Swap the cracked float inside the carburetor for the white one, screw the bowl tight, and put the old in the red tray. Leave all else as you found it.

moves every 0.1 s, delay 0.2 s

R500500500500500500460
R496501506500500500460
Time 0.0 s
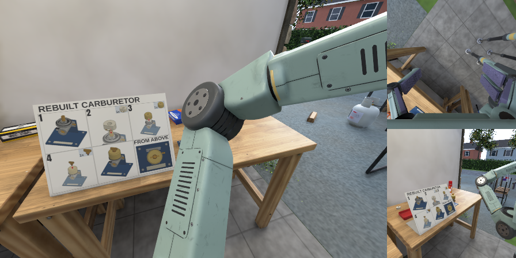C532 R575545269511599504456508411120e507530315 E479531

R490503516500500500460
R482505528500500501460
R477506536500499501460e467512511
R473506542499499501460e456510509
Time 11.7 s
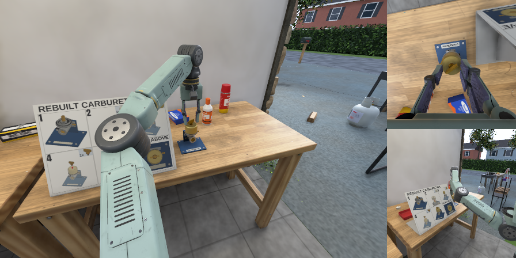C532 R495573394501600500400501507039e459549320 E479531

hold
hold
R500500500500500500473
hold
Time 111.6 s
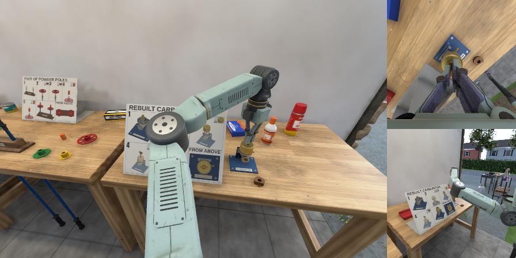C532 R555589376500600500535500406003e482553328 E504532

R501500500500556500500
R501500500500556500500
R501500500500556500500
R501500499500556500500e499495498
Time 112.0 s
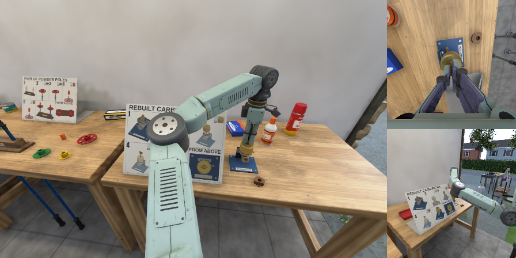C532 R555589376500600500455500411003e483554328 E504532

R501500499500555500500
R501500499500555500500
R501500499500556500500
R501500499500552500500e500500500
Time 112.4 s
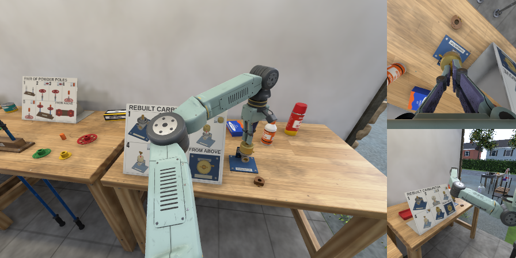C532 R555589376500600500404500473003e483554328 E504532

R501500499500533500500
R500500499500512500500
hold
hold
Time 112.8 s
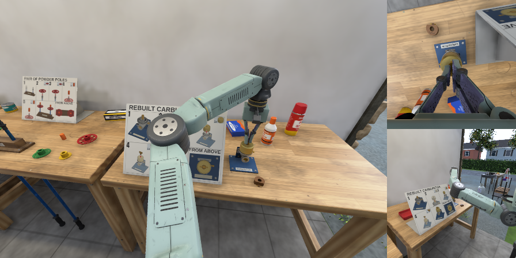C532 R555589376500600500405500532003e483554328 E504532

R500500499500500500513
hold
hold
R500500500
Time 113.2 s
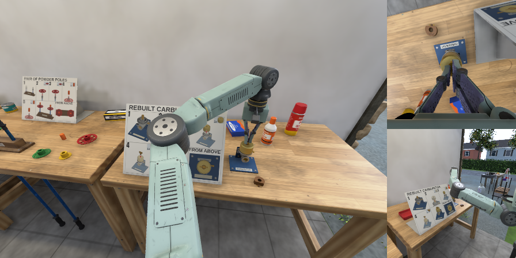C532 R555589376500600500406500533007e483554328 E504532

hold
hold
R500500500500496500520
R500500500500478500500
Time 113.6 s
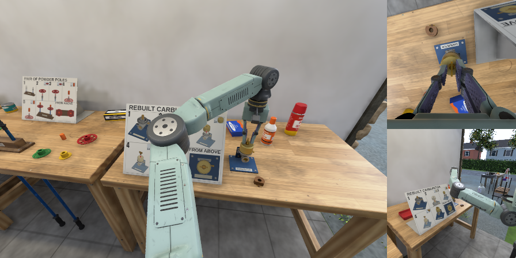C532 R555589376500600500405500533019e483554329 E504532

R500500500500459500500
R500500500500450500500
R500500500500449500500
R500500500500449500500
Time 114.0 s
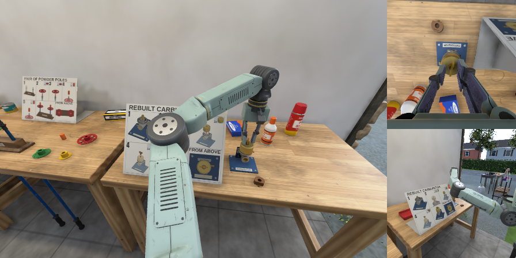C532 R555589376500600500400500492033e482552328 E504532

R500500500500448500500
R500499501500448500500
R500500500500449500500
R500500500500448500500
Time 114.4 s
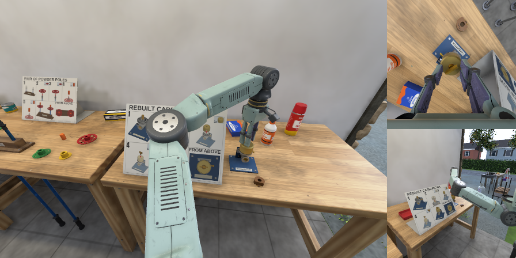C532 R555589376500600500434500425039e483549327 E504532

R499500500500448500500
R499500500500448500500e499488494
R500500500501449500500
R501499500501448500500
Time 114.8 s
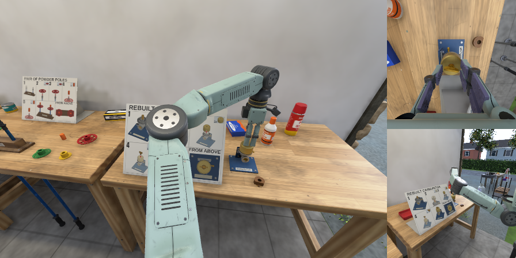C532 R555589376500600500505500400039e483545325 E504532

R500499500500452500500e499502501
R500500500500470500500
R500501500500489500500
R500500500
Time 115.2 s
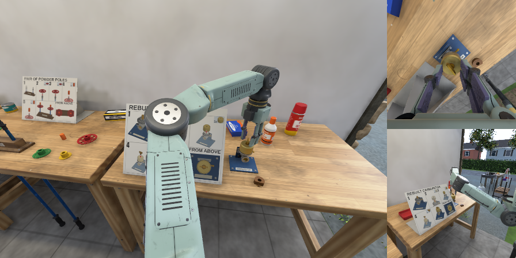C532 R555589376500600500569500428039e483544325 E504532

R500500500500500500473
R500500500
hold
hold
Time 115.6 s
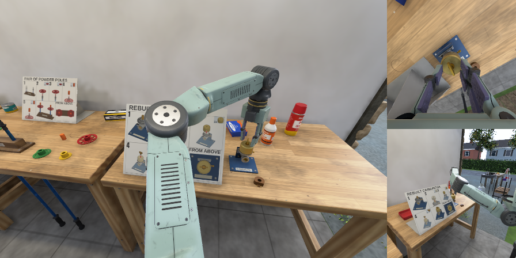C532 R555589376499600500572500431036e483544325 E504532

hold
hold
R500500501500503500488
R500500501500517500500
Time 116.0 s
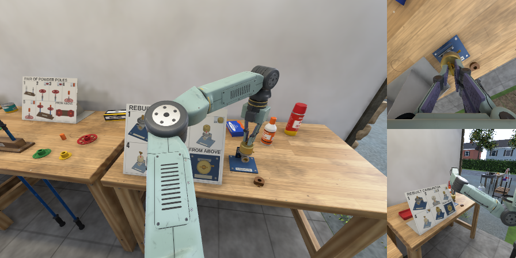C532 R555589376499600500572500431012e483544325 E504532

R500500500500531499500
R500500500500538499500
R500500499500539500500
R500500500500540500500
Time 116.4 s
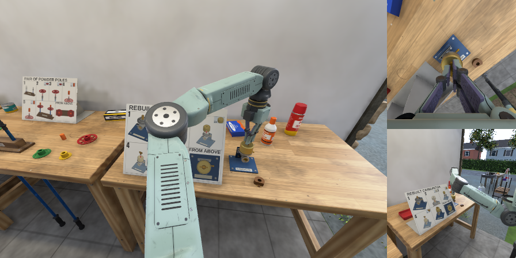C532 R555589376500600500547500412004e482546325 E504532

R500500500500539500500
R500500500500534500500
R500500500500530500500
R500500500500529500500
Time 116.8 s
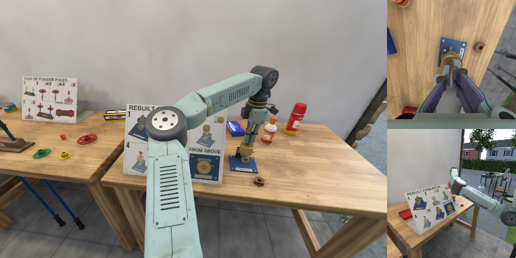C532 R555589376500600500491500400003e482549327 E504532

R500500500500527500500
R500500500500518500500
hold
hold
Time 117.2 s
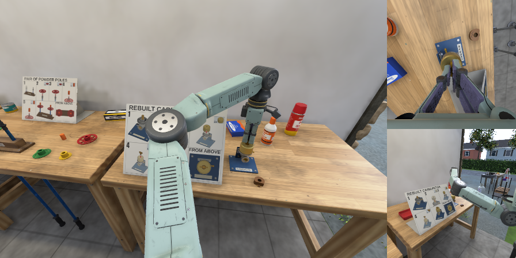C532 R555589376500600500455500411003e482550327 E504532

hold
R500500500500501500513
hold
hold
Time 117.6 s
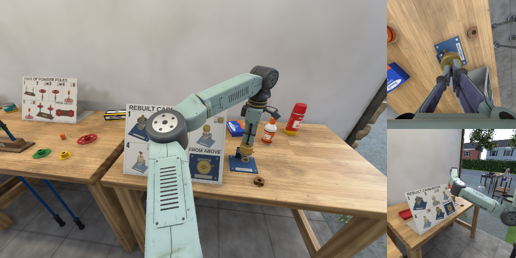C532 R555589376500600500453500412004e482551327 E504532

hold
hold
hold
R500500500500491500526
R500500500500474500500
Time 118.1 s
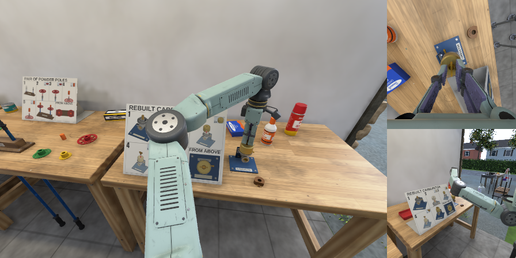C532 R555589376500600500452500412019e482551327 E504532

R500500500500461500500
R500500500500456500500
R500494499501463498526
R501485496503477495500
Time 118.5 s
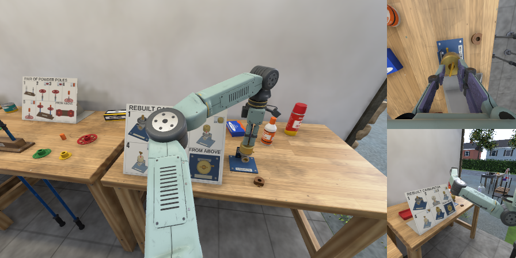C532 R555589376500600500492500400036e482548326 E504532

R501481491505486492500
R502485486506488490500
R502492482506488490500e470500490
R502499480506488490500e470510493
